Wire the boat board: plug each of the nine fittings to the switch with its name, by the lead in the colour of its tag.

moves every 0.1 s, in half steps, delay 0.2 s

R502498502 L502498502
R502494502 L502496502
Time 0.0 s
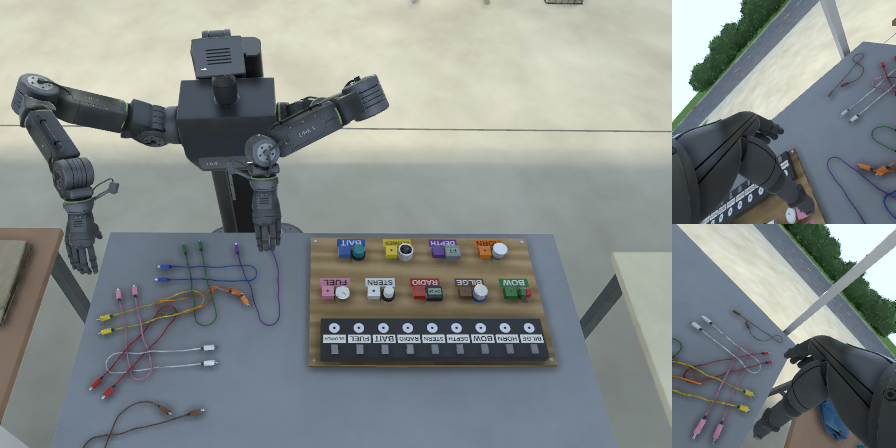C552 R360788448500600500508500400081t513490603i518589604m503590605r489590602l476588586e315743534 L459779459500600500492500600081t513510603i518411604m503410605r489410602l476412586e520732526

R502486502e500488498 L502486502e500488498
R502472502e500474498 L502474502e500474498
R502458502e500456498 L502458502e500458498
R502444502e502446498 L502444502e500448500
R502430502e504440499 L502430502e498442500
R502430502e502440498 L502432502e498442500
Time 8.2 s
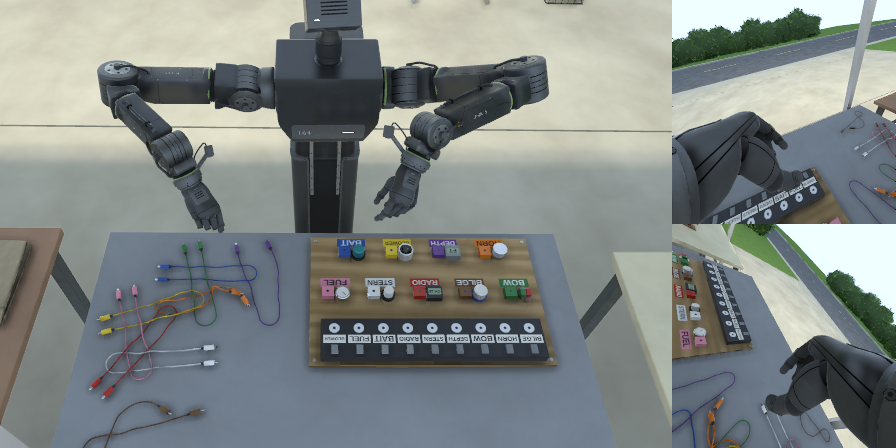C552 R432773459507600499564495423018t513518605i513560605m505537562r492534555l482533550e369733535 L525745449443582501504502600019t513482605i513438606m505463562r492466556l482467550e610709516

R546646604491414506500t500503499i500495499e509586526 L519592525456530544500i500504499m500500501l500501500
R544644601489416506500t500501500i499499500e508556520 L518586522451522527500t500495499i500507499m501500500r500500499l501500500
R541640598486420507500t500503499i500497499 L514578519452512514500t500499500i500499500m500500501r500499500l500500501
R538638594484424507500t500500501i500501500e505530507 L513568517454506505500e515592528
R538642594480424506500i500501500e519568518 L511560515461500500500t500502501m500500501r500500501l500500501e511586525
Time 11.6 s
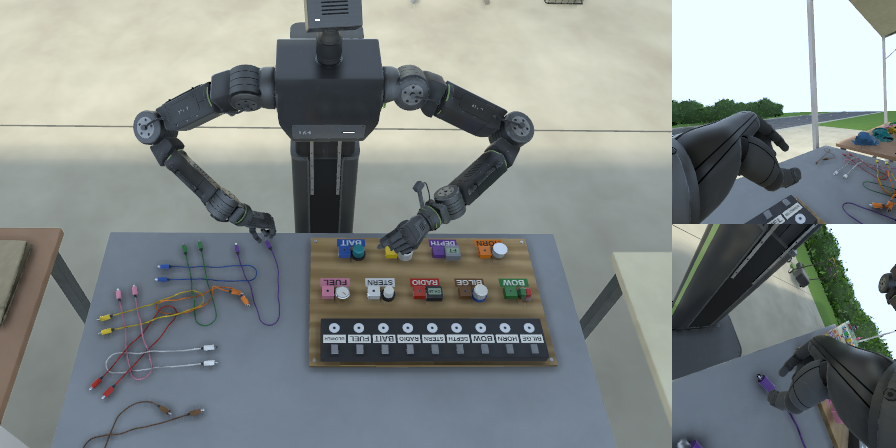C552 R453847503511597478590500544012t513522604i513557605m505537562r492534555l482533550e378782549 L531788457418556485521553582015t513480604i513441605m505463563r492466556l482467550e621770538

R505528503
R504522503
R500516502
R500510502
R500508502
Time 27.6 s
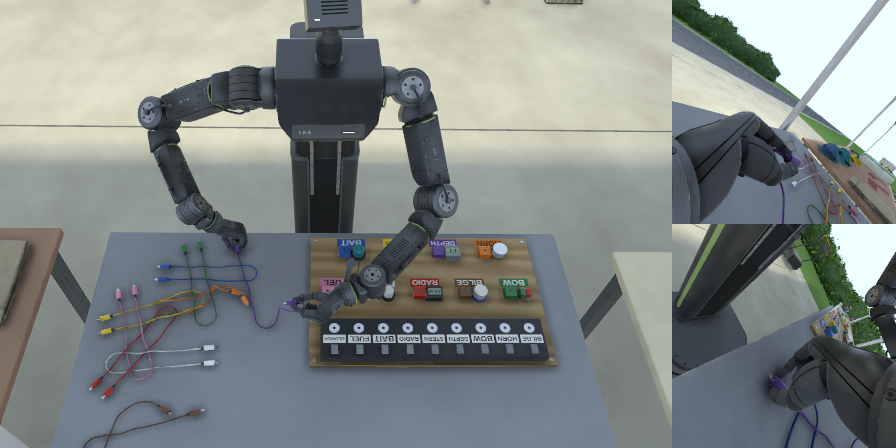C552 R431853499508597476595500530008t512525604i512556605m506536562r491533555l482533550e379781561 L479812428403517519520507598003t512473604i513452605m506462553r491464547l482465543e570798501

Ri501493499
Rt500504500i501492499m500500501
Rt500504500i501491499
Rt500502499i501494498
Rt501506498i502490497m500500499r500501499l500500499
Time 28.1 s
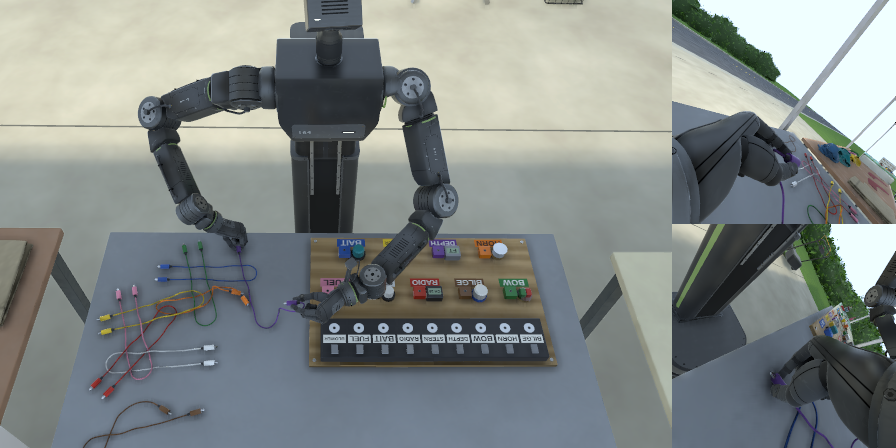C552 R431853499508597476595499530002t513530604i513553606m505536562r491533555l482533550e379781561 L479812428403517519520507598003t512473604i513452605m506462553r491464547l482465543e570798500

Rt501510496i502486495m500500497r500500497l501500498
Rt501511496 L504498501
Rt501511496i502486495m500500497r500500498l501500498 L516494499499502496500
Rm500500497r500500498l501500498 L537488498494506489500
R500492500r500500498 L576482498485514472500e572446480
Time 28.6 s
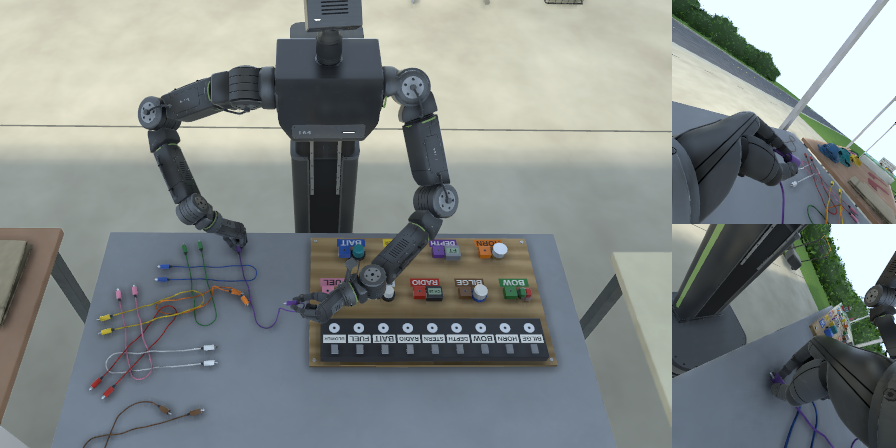C552 R431853499508597476595499530000t513531604i513552606m506536560r491534553l482533548e379781561 L479812428403517519520507598003t512473604i513452605m506462553r491464547l482465543e571798500

R502476498m500500497r500500498l500500498 L613478497475522456500e597420477
R514446493 L644478497467528444500e608406482
R530416486t501508497i502491497m500500497r500500498l500500498 L662480499464530437500
R555394473491494496500t500505499i501494499r500501498l500501499 L671482501462532437500
R578384459480488490500t501506498i501493498m500501499 L673486502462534439500
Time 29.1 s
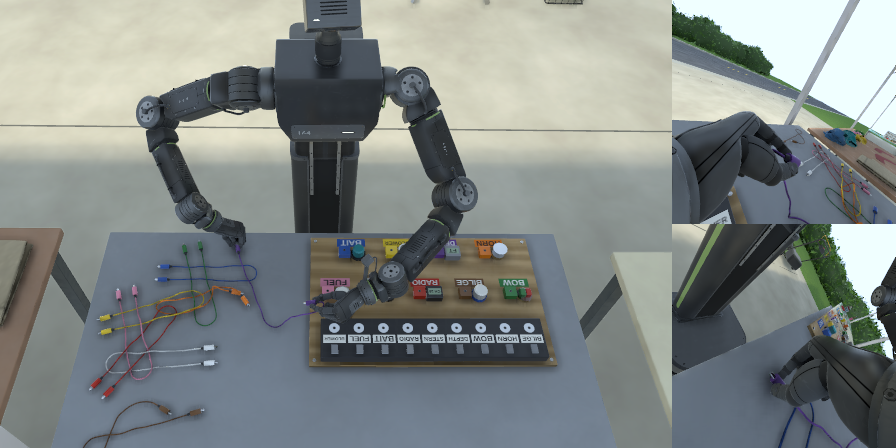C552 R431850499508597476595500530000t513531604i513551605m506537556r492533551l482533546e378779561 L493810427411538525531512594003t512473604i513452605m506462553r491464547l482465543e584788498

R603386448471482484500t501508498i501492498 L673492502461536441500
R617396439463476480500t501509497i501491497m500501500r500501499l500501499 L673496502461536441500e559438519
R630408433457470481500t501511497i501490497m500500499 L673502504463536443500e553444519
R637418431455466482500t502512496i502489496r500501499 L671508505464536446500e546450522
R644426428450462485500t501513496i502488496m500500498r500501499l500501499 L670516507466538448500
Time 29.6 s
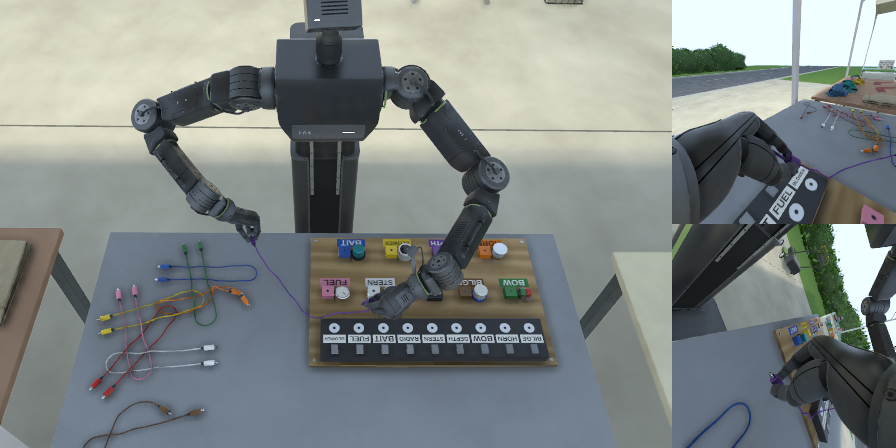C552 R447829490516592465593498538001t513530604i513551606m506537555r492534549l482534544e377780554 L527809428441576526557516581003t512473604i513452605m506462553r491464547l482465543e600774500

R647432425449460489500 L668524507466538448500
R651438423446458493500 L666538508470538449500
R653444424444458496500e603556362 L658552509471538451500
R655450424439458499500e607538361 L641570509478532461500
R655454424434458504500e613524369 L619582509484526470500
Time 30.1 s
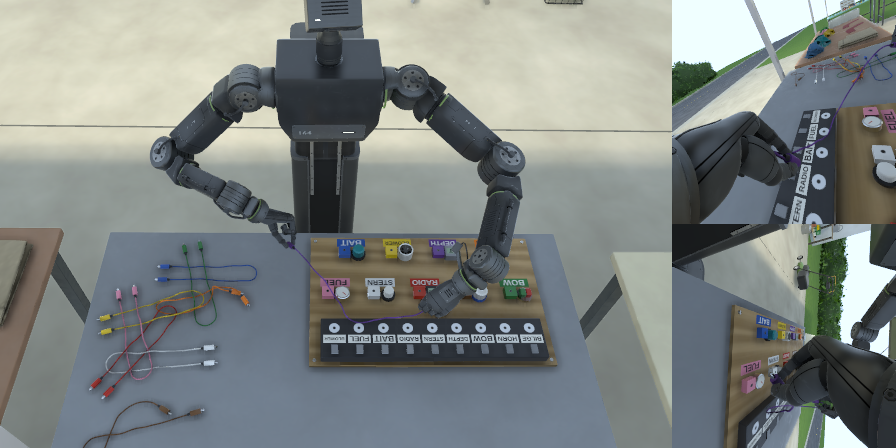C552 R475815475535575444581506559001t513531604i513551606m506537553r492536548l482535543e391797533 L562814428477596516579509561003t512473604i513452605m506462553r491464547l482465543e608766505

R657458425429458508500e622516378 L584582507490516481500
R657460425426460511500e625504389 L552572507
R657464425419462514500e625496402 L525550505
R654468426415464515500 L509532506
R643472434414468513500 L501514504500500498500
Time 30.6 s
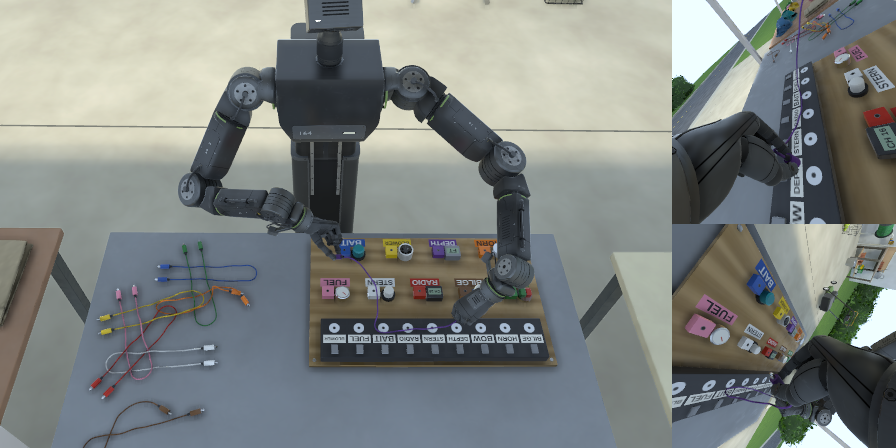C552 R506805459551549429562536570001t513531604i513551606m506537553r492536548l482535543e413802508 L584829429498600507588499547003t512473604i513452605m506462553r491464547l482465543e608769507

R626478445418474511500
R598482459429480508500
R571488472443486507500
R544492483462490504500t502513495r500501499
R526496493
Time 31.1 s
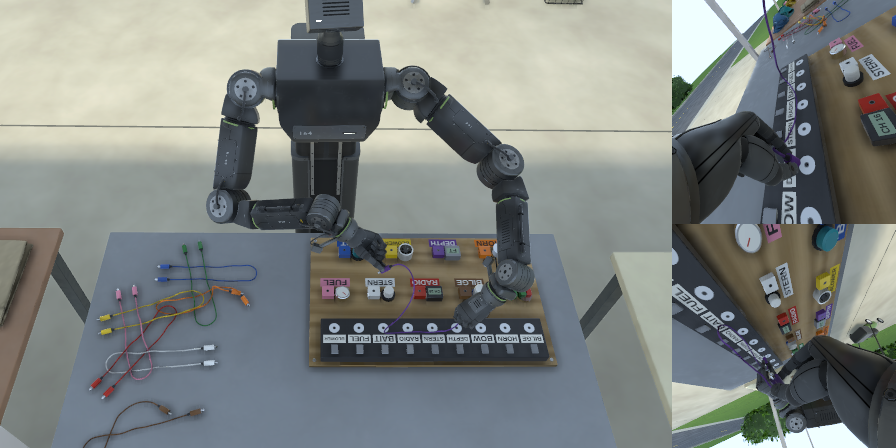C552 R534799446564513424545574550001t513531604i513551606m506537553r492536548l482535543e433800495 L586833430499600507588498547003t512473604i513452605m506462553r491464547l482465543e608770507

R513496499t502511496i501490497
Rt502506498i501493498
Ri501494498m500500502r500499501l501499501
Rt501506498r500499502
Rm500500503l500499502
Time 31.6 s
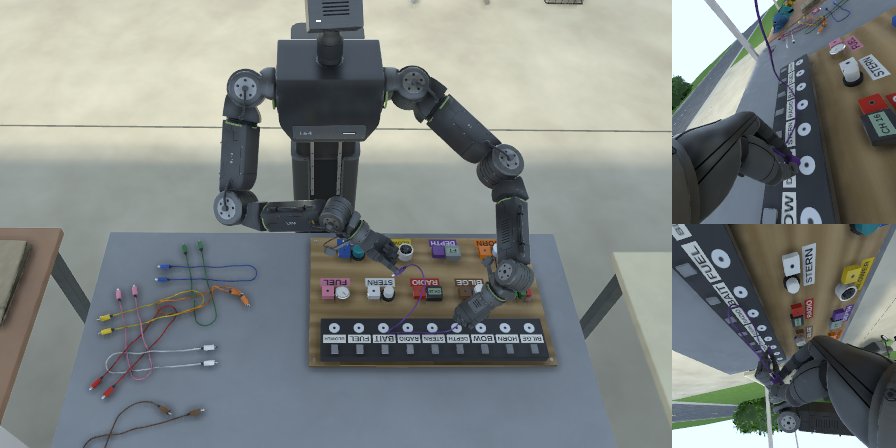C552 R540798444567502426541582539001t513531604i513551606m506537553r492537547l482535543e437799494 L586833430499600507588497547003t512473604i513452605m506462553r491464547l482465543e608770507

hold
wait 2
R496498501
R493498503 L496498501
hold
hold
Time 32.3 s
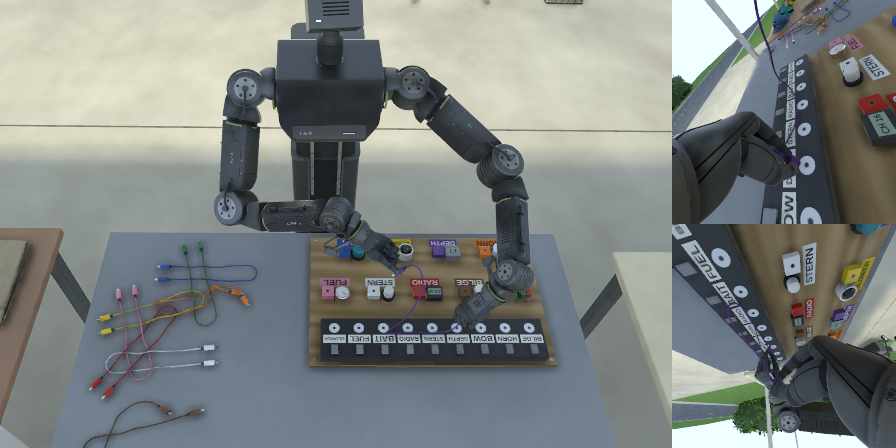C552 R540798444567502426541582539001t514530604i513551606m506537556r492536549l482534545e437799494 L586833430499600507588497547003t512473604i513452605m506462553r491464547l482465543e608770507

L497496504
hold
hold
hold
L495506503500500502500
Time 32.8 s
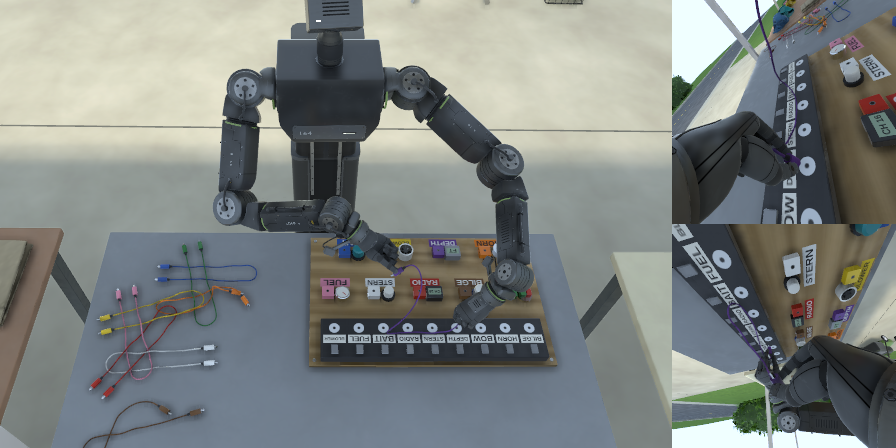C552 R539798444567502426541582539001t514530604i513551606m506537556r492536549l482534545e437799494 L585833430499600507588497547003t512473604i513452605m506462553r491464547l482465543e608770507

L495514503499500504500
L493522505499500506500
L495524505
L495522503
L497520504
L498516502
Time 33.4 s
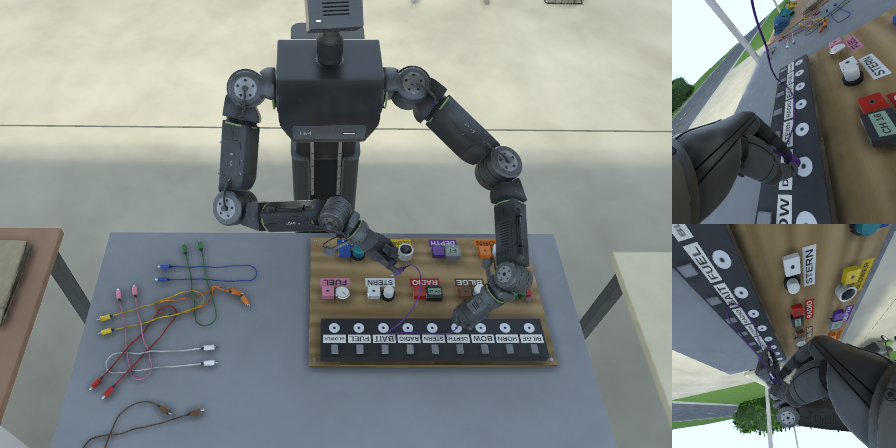C552 R539798444567502426541582539001t514530604i513551606m506537556r492536549l482534545e437799494 L585835430497600507588499547003t512473604i513452605m506462553r491464547l482465543e607772507

L498512502
L496508501
L494506501
L499504504
L503506505
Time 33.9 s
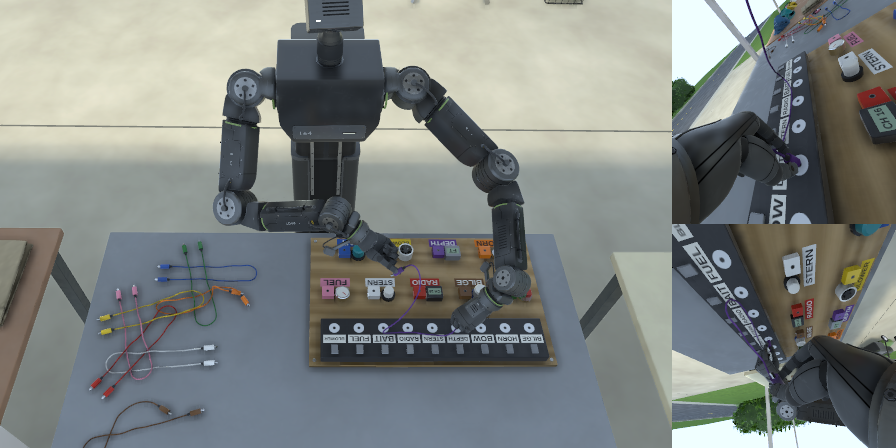C552 R539798444567502426541582539001t514530604i513551606m506537556r492536549l482534545e437799494 L585839430496600506588500547003t512473604i513453605m506462553r491464547l482465543e605774506

L501506504
Rt499506498r500499501 L498506502
hold
hold
hold
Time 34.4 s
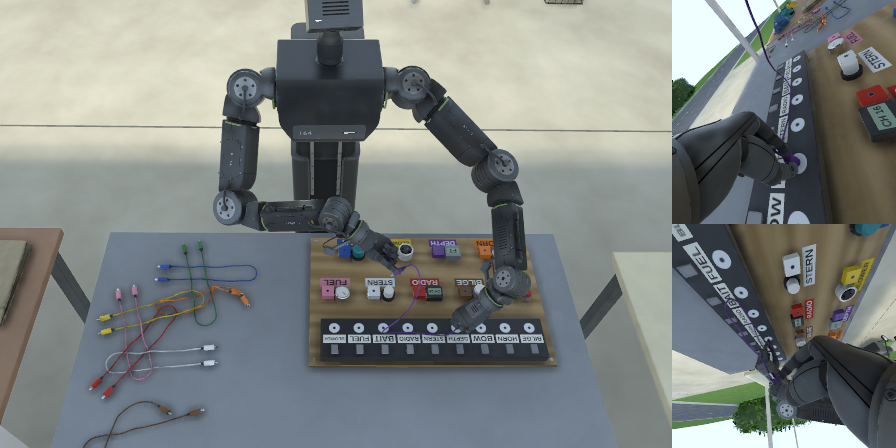C552 R539798444567502426541582539001t513530604i513551606m506537556r492535549l482534545e437799494 L585840430496600506588500547003t512473604i513453605m506462553r491464547l482465543e605774506

L495508503t501486495i502513495l500499500
L495512503t502485495i503514495
L495516503
L495518503t502485495
L497516504500500500500i501515494
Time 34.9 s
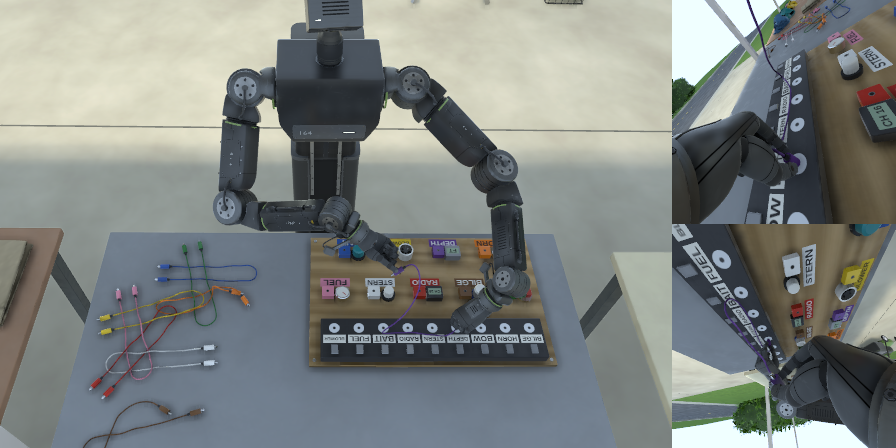C552 R539798444567502426541582539001t512530604i513551606m506537556r492535550l482534545e437799494 L585840430496600506588500547003t512472604i514453605m506462553r491464547l482465543e605774506

L497512504
hold
Rt502507498i501494499l501500500
hold
hold
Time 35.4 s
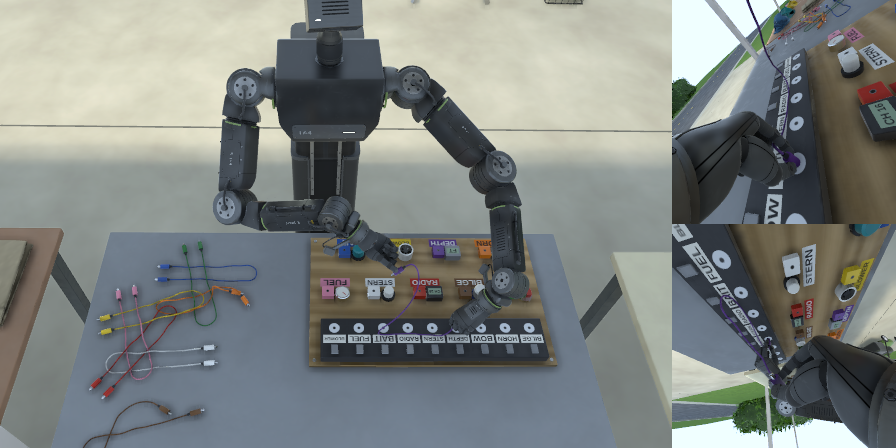C552 R539798444567502426541582539001t512530604i513551606m506537556r492535550l482534545e437799494 L585842430496600506588501547002t511471604i517453606m506462553r491464547l481464543e604775505

hold
hold
L497512504
L497516504
hold
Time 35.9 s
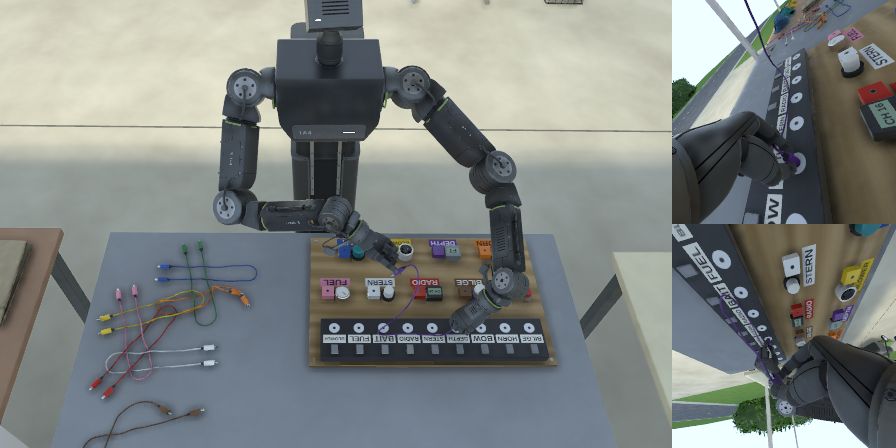C552 R539798444567502426541582539001t513531604i513552606m506537556r492535550l482534545e437799494 L585842430496600506588501547002t511471604i517453606m506462553r491464547l481464543e604775505

hold
hold
L499502506
L499492506t503487496i499513494e508490502
L499492506i498512495
hold
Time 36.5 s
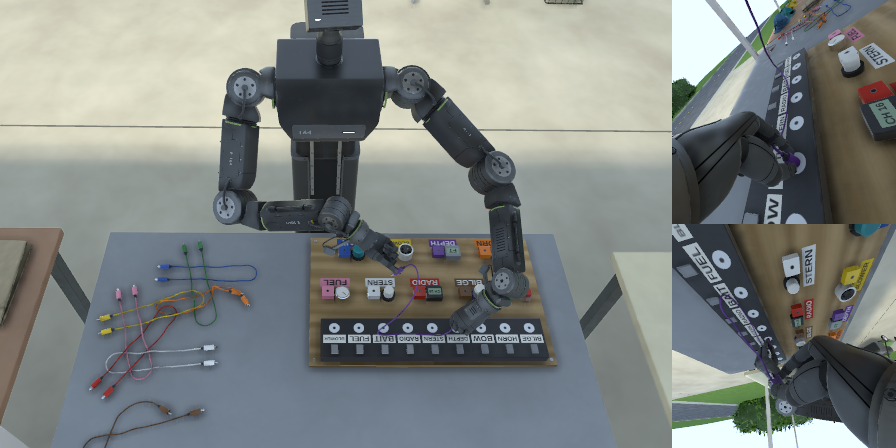C552 R539798444567502426541582539001t513531604i513552606m506537556r492535550l482534545e437799494 L585842430496600506588501547002t511472604i517453605m506462553r491464547l481464543e604775505

Lt503488497
Li502512495
Lt503492498i501509497
Lt504490497i502510496
Lt503492498i501508497
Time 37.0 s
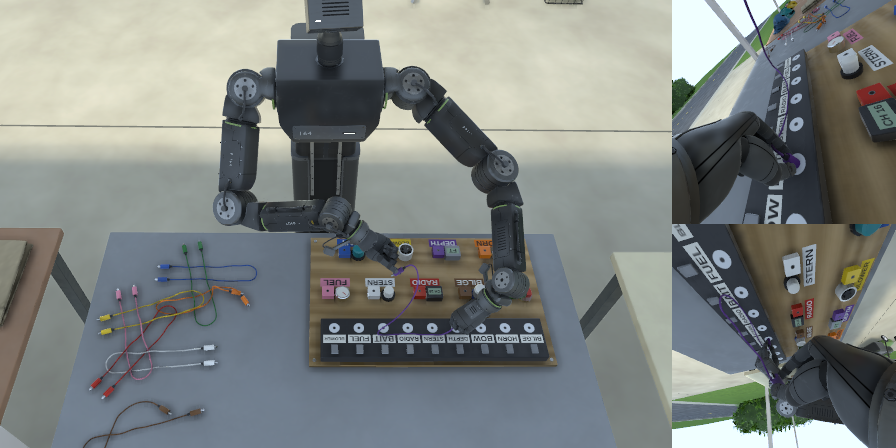C552 R539798444567502426541582539001t513531604i513552606m506537556r492535550l482534545e437799494 L585841430496600506588500547002t510472604i513452605m506462553r491464547l481464543e605774506

Lt503496499i501504498m500501502r500500501l500500501
Lt503503500i500496500m500501503r500501505l501502504
Lt503508500i500491500m499501508r501503506
Lt503508500i499490500m499501505r500502507l500501503
Li499491500m499500504l500500501
Li499493500m500500504l500500501
Li499495500m500500504l500500502
L496496501m500500505
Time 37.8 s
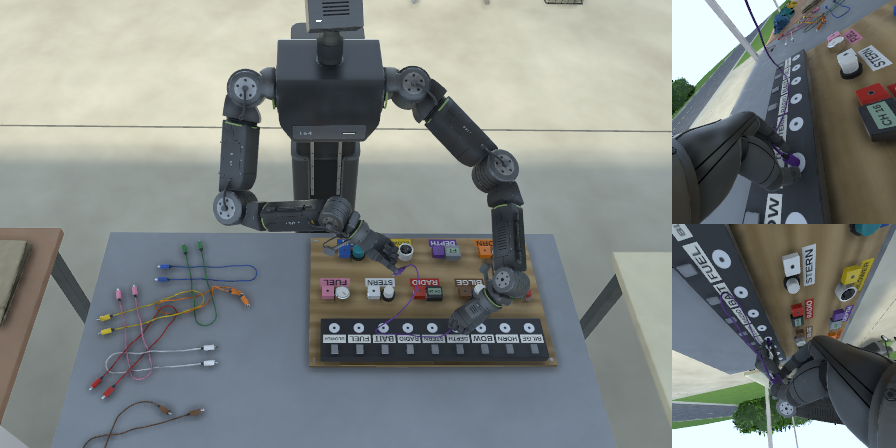C552 R539798444567502426541582539001t513531604i513552606m506537556r492535550l482534545e437799494 L585841430496600506588500547014t513479604i513443605m505463559r491467554l482466547e605774506

L495486503
L495470505i499500500
L492442509i500503500m500501500
L489414514500494502500m500500499
L479386522500476508500m500500498
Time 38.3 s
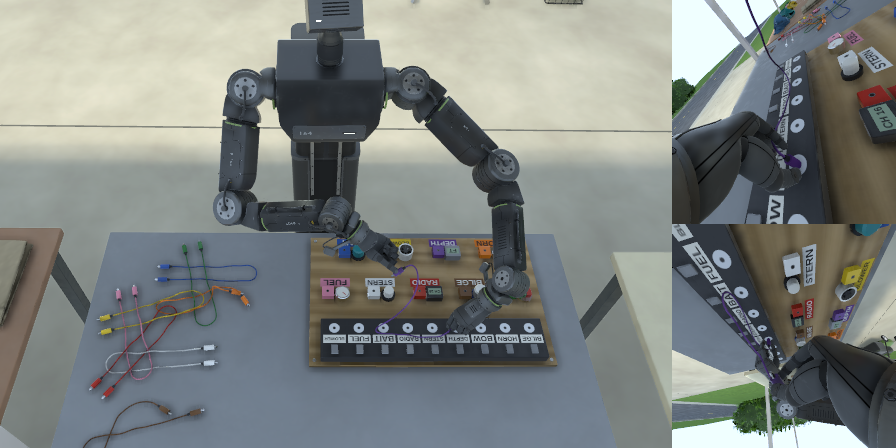C552 R539798444567502426541582539001t513531604i513552606m506537556r492535550l482534545e437799494 L584839430496600506588500547017t513480604i512438605m505463565r491466555l481466549e606773506

L471372529501454516500i500502500
L462374535503438523500
L457386538504430528500m500500499e555442577
L455402538508428530500
L456416536512430531500
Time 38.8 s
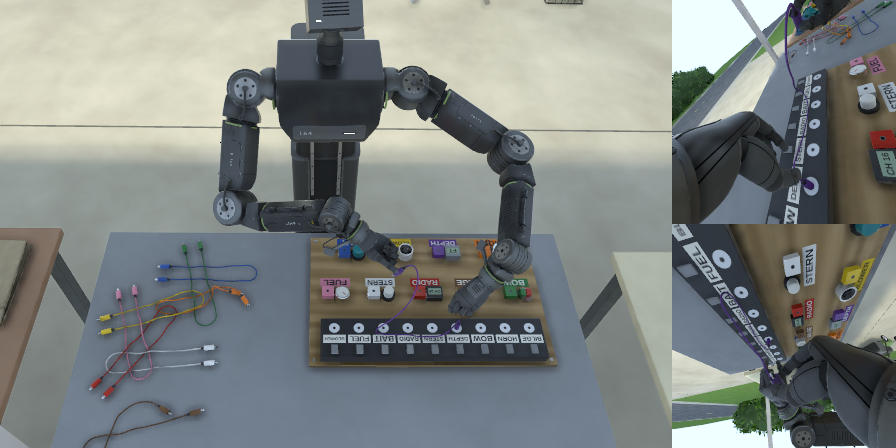C552 R539798444567502426541582539001t513531604i513552606m506537556r492535550l482534545e437799494 L581819433490599505578505563016t513481604i513441605m505464563r491466555l481466549e616765516

L457428532513434533500t500499500
L459438530515438534500
L459446528515440536500
L459452528515442538500
L460456526515444538500
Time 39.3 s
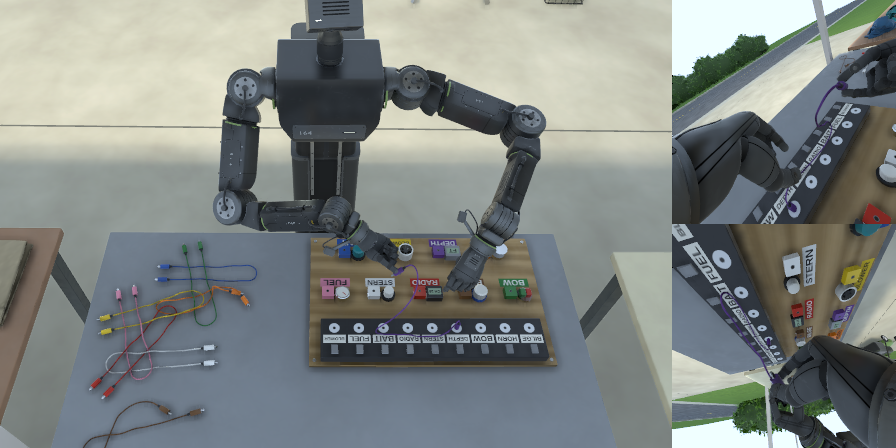C552 R539798444567502426541582539001t513531604i513552606m506537556r492535550l482534545e437799494 L573804439471596502543511590015t513480604i513441605m505464562r491466555l481466549e623755528

L462462525514448540500
L462466525512450539500
L463472523512454541500
L463476521510456541500
L461480518508458539500
